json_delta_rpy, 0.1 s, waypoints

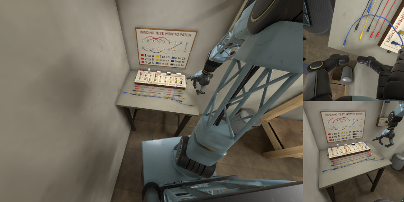R 526 -232 172, 4 2 -100, 100 3 4, 20, tips 0 -23 158, 30 125 157, 0 20 160, -30 122 160. Base. Camera 12 194 786, 58 -7 -81, -12 -99 0

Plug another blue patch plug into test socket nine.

{"arm": {"position": {"x": -40.9, "y": -5.3, "z": -90.0}, "rotation": {"roll": -1.5, "pitch": -2.0, "yaw": -16.0}, "grip": 0.14, "thumb": {"thumb_x": 0.0, "thumb_y": -0.2, "thumb_z": -0.2}, "index": {"index_x": 0.0, "index_y": 0.0, "index_z": 0.1}, "middle": {"middle_x": 0.0, "middle_y": 0.8, "middle_z": 0.0}, "ring": {"ring_x": 0.0, "ring_y": 4.3, "ring_z": -4.0}}}
